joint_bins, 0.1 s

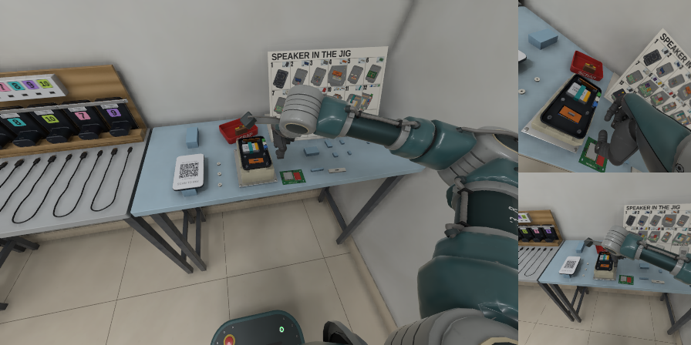R joints 83 54 -80 119 56 -83 70, 531 -145 94, -3 0 -100, 100 -8 -3, 8, tips 17 30 106, 18 64 108, 7 43 74, -10 40 66, -22 39 59. Torso joints 580. Base. Camera 129 -17 497, 63 -11 -77, -18 -98 0

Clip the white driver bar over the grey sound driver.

126 142 131 129 132 135 117 24 128 128 128 128 128 128 128 128 128 128 128 128 128 128 128 128 128 128 128
